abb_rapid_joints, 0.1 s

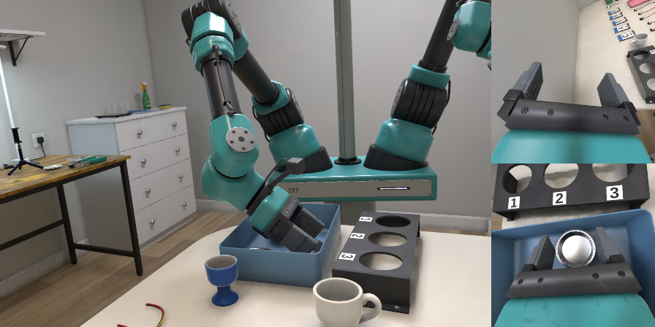R joints -2 52 89 49 44 59, 650 -72 44, 7 79 -61, 100 -9 -1, 69. L joints -1 3 143 1 -45 125, 509 318 322, 98 -7 -17, -16 -82 -56, 94. Camera 1321 -6 328, -95 -24 -21, -23 97 -9
T_ROB_R: MoveAbsJ [-1.8,52.1,89.4,49.0,44.1,58.7], vmax, fine, tool0;
T_ROB_R: g_MoveTo 69.2;
T_ROB_L: MoveAbsJ [-1.2,2.9,143.4,1.2,-45.5,124.6], vmax, fine, tool0;
T_ROB_L: g_MoveTo 94.0;

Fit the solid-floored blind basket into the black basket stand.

T_ROB_R: g_MoveTo 63.1;
